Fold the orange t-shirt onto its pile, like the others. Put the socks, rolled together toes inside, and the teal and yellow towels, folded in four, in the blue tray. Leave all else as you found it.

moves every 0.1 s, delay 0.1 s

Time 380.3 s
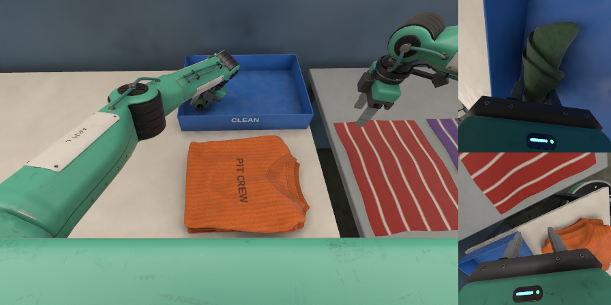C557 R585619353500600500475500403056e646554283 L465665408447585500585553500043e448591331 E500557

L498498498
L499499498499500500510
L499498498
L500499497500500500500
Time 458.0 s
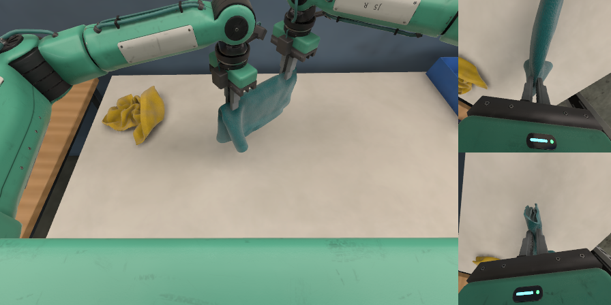C557 R537608381500600500559500419008e609546322 L498609353500600500559500419008e408568333 E500557

R513493485500518500500 L501493514501518500500
R513493485500519500500 L501494513500518499500
R513493484500519500500 L501494513500519499500
R513493484499518500500 L500493513501519500500
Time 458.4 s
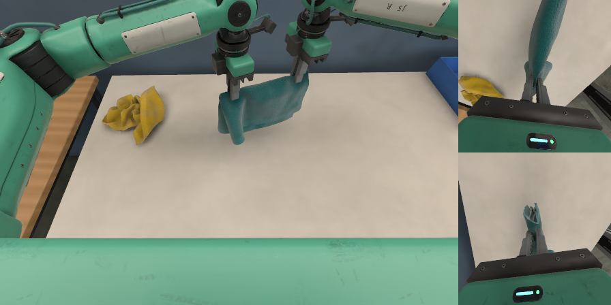C557 R543606375500600500535500406008e616544317 L499607359500600500535500406008e410566334 E500557

R513493485499518499500 L500493513501518500500
R513493485500518499500 L501493513501518500500
R512494485500517500500 L500494512500517500500
R508496490500511500500 L500495507500511500500
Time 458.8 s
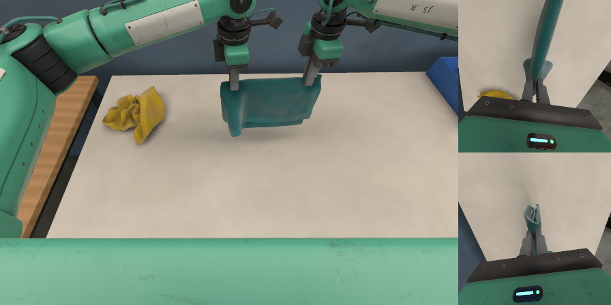C557 R549603369500600500508500400008e622543311 L500604365501600500508500400008e412564335 E500557

L499498501
R500499499
hold
hold
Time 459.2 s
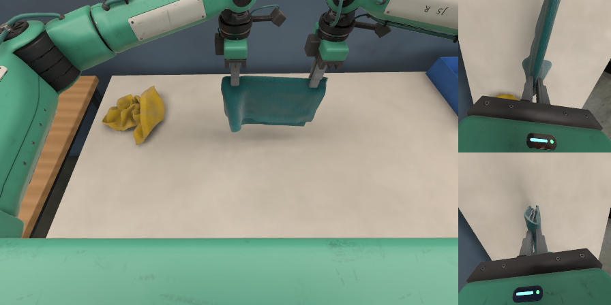C557 R551602366499600500499500400008e624543309 L500603367501600500499500400008e413563335 E500557

hold
hold
hold
hold
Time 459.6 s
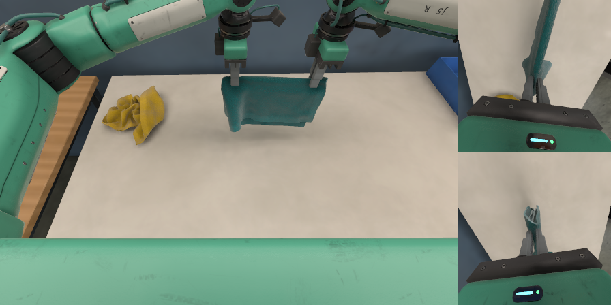C557 R551602366499600500499500400008e624543309 L500603367501600500499500400008e413563335 E500557

hold
hold
hold
hold
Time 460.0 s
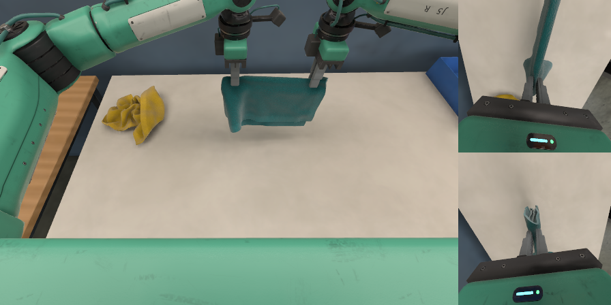C557 R551602366499600500499500400008e624543309 L500603367501600500499500400008e413563335 E500557

hold
hold
hold
hold
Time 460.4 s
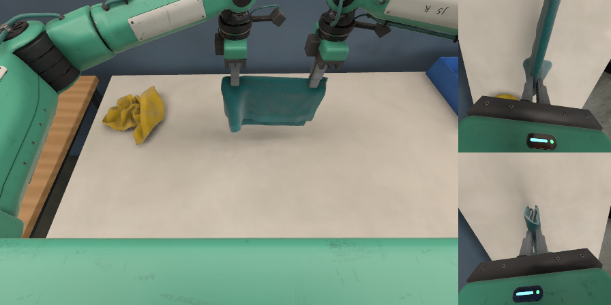C557 R551602366499600500499500400008e624543309 L500603367501600500499500400008e413563335 E500557

hold
hold
hold
hold
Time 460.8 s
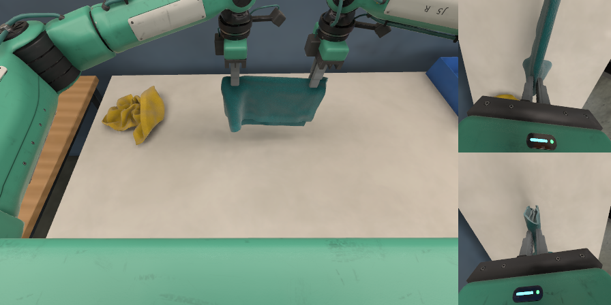C557 R551602366499600500499500400008e624543309 L500603367501600500499500400008e413563335 E500557

hold
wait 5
B500497500
B500492500
B500487500
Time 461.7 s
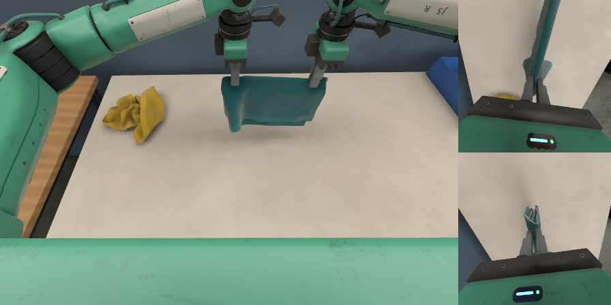C557 R551602366500600500499500400008e625543309 L500603367501600500499500400008e414563335 E500557

B500483500
B500478500
B500474500
B500470500
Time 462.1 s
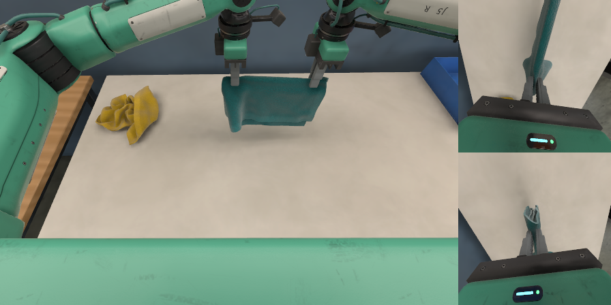C557 R551602366500600500499500400008e625543309 L500603367501600500499500400008e413563335 E500557

B500466499
B499462499
B499459500
B500455500
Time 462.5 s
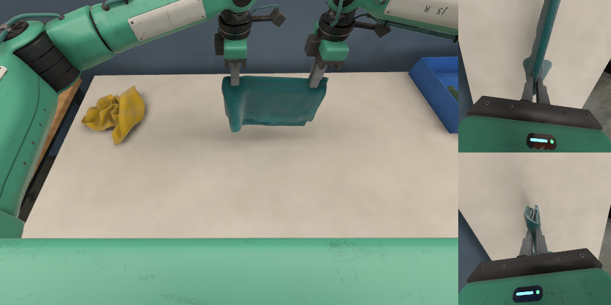C557 R551602366500600500499500400008e625543309 L500603367501600500499500400008e414563335 E500557

B500451499
B500448499
B499445500
B499442499
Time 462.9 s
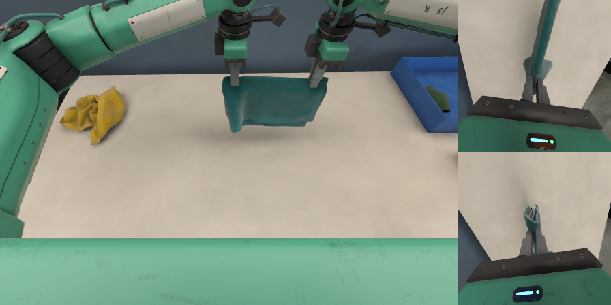C557 R551602366500600500499500400008e625543309 L500603367501600500499500400008e413563335 E500557

B499439499
B500436499
B500434500
B500432499
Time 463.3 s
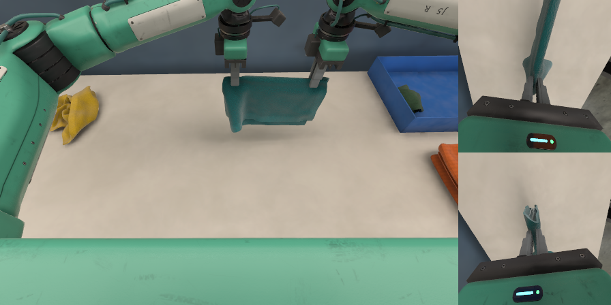C557 R551602366500600500499500400008e625543309 L500603367501600500499500400008e414563335 E500557

B499430499
B499428499
B499428500
B500426499
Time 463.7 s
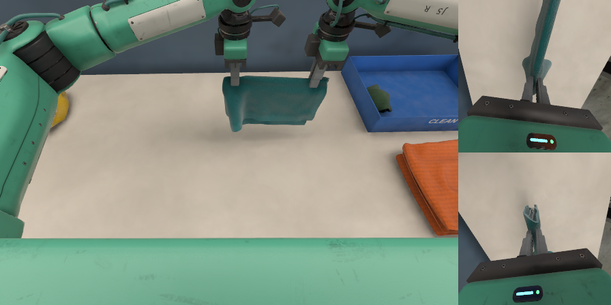C557 R551602366500600500499500400008e624543309 L500603367501600500499500400008e413563335 E500557

B500425499
B500425499
B499424499
B499424499
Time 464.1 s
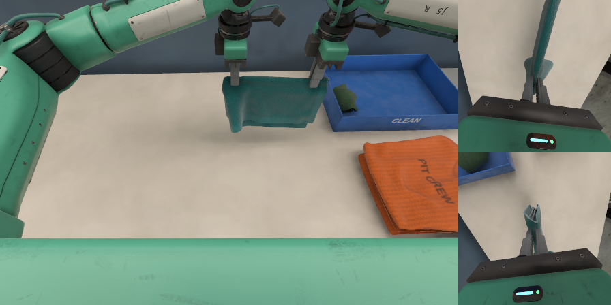C557 R551602366500600500499500400008e624543309 L500603367501600500499500400008e413563335 E500557

B499424499
B500425499
B500426499
B499427500
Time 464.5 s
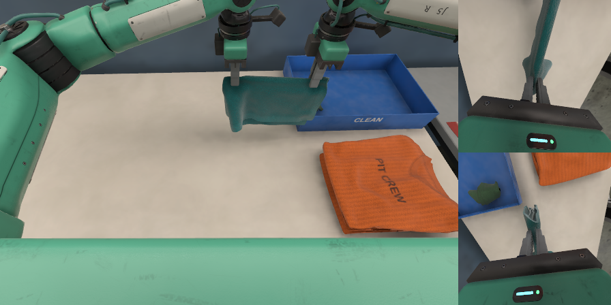C557 R551602366499600500499500400008e624543309 L500603367501600500499500400008e413563335 E500557

B499428500
B499430499
B500431499
B500433499
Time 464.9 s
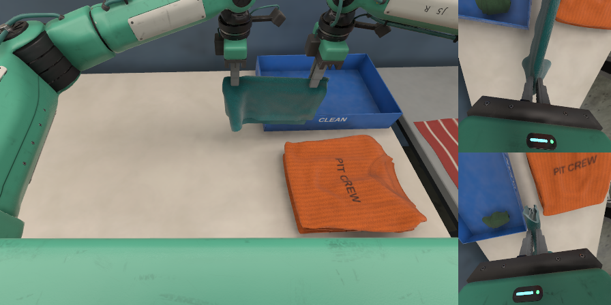C557 R551602366499600500499500400008e624543309 L500603367501600500499500400008e413563335 E500557

B500435499
B499438499
B499441500
B500444500
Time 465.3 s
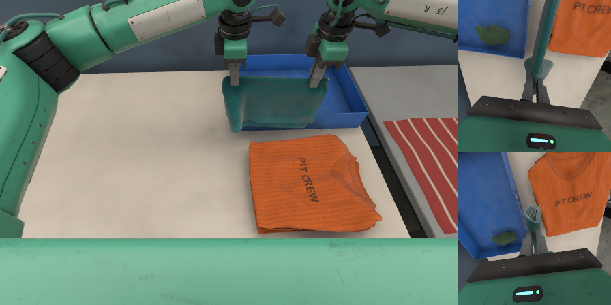C557 R551602366499600500499500400008e624543309 L500603367501600500499500400008e413563335 E500557

B500447499
B500450499
B499453499
B499457500
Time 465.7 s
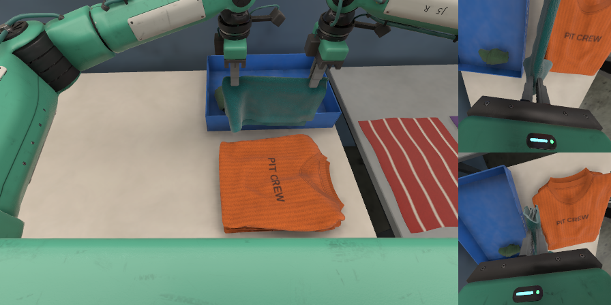C557 R551602366499600500499500400008e624543309 L500603367501600500499500400008e413563335 E500557

B500461500
B500465500
B500469499
B500473500
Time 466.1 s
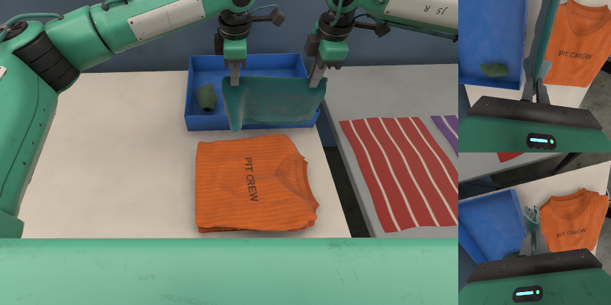C557 R550602366499600500499500400008e624543309 L500603367501600500499500400008e412563335 E500557

B500478500
B499482500
B500486499
B500490500
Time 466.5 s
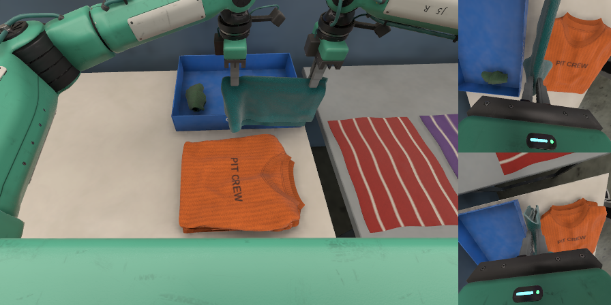C557 R550602366499600500499500400008e624543309 L500603367501600500499500400008e412563335 E500557

B500495500
hold
hold
hold
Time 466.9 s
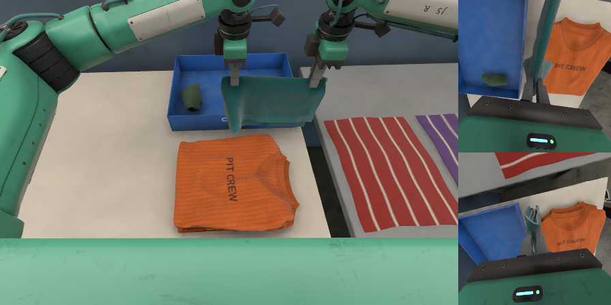C557 R550602366499600500499500400008e624543309 L500603367501600500499500400008e412563335 E500557

hold
hold
hold
hold
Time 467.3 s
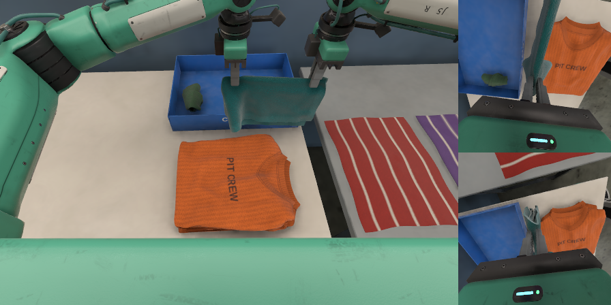C557 R551602366500600500499500400008e624543309 L500603367501600500499500400008e413563335 E500557

hold
R499499499500500500500 L499499499500500500500
hold
hold
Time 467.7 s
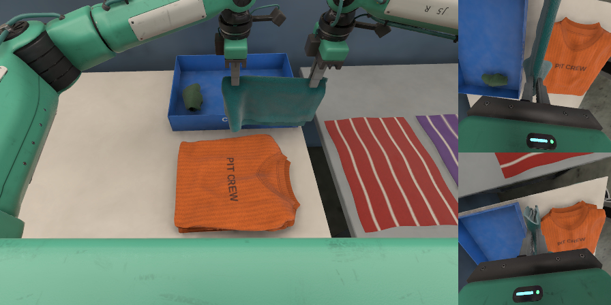C557 R551602366499600500499500400008e625543309 L501603368501600500499500400008e413563335 E500557

hold
R499499499
hold
hold
L498499498
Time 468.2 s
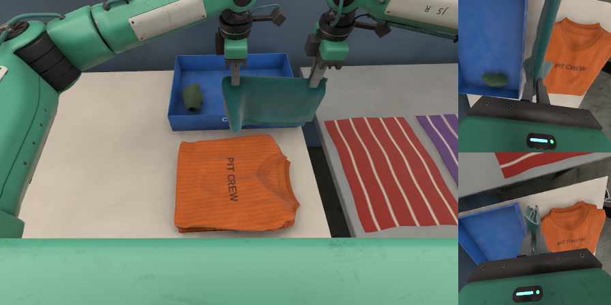C557 R551602366499600500499500400008e624543309 L501603368501600500499500400008e413563335 E500557

hold
R499499501501500499500 L497499500501500500500
R496499518506499499500 L494499516506500500500
R492499537511499500500 L491499534512499501500
R490499547514499500500 L488499544515498501500
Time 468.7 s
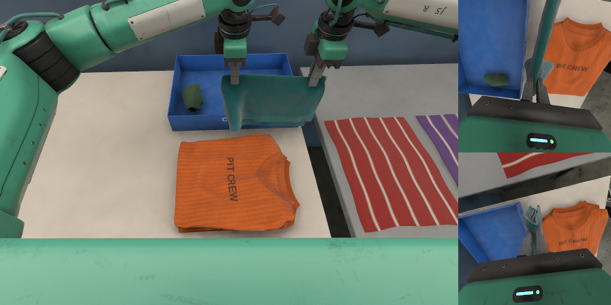C557 R550602370500600503499503400008e623543310 L500603371501600503498503400008e413563335 E500557

R490499549516498499500 L488499546515498501500
R491498549516498499500e483501513 L488497545516498500500
R491497548516498500500e482500513 L489496544516498500500e501495499
R490496548517498500500e489500507 L488497544516498501500e502495500
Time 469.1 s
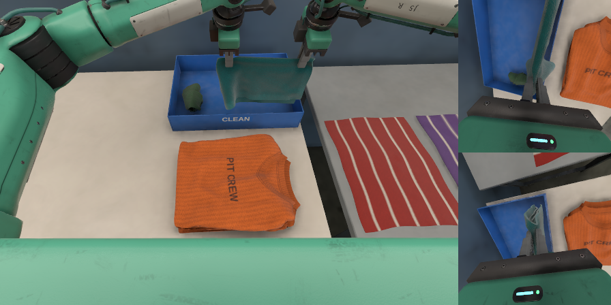C557 R546602390499597524501524403008e617544315 L496603390501597524500524403008e413561335 E500557

R491498548517499499500e481507514 L489498545516498501500e503498501
R494507546515499499500e481512514 L491506543515499501500
R496517543513499499500 L494516541514499501500
R499520540512500500500 L496521539513499500500
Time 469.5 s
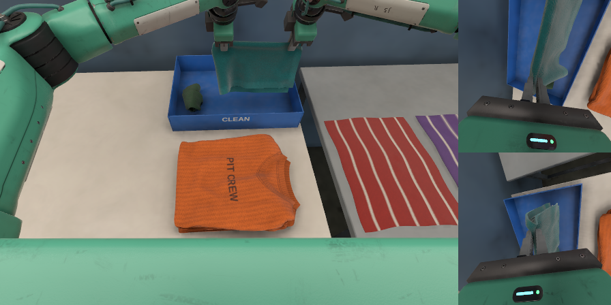C557 R543603410498590544502544410008e610546321 L493604409499590544502544410008e414560335 E500557

R500521539512500500500 L496521538512499500500
R499521538513500499500 L496520538512499501500
R499521538513500499500 L496521538513499501500
R499521538512499500500 L496521538513500500500
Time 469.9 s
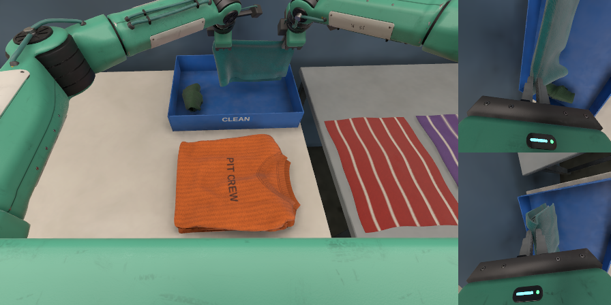C557 R542612427498581559502559419008e604553325 L493613426499581558502558419007e419566336 E500557

R499521537512499500500 L496521536512500500500
R500522526509500499500 L496522525508499500500e521513500
R501523512 L497523512504499500500
R500523505 L497522505503499500500
